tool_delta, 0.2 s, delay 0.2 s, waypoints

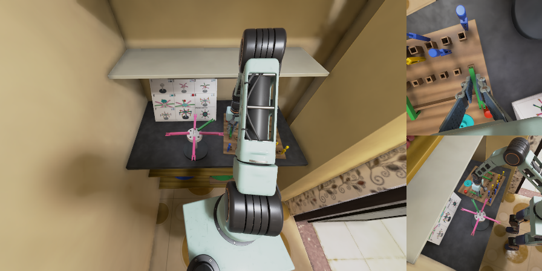R 180 700 567, 0 100 0, -100 0 10, 11. Camera 753, 0 80 60, 100 0 0

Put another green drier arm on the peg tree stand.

R512524434500500489496
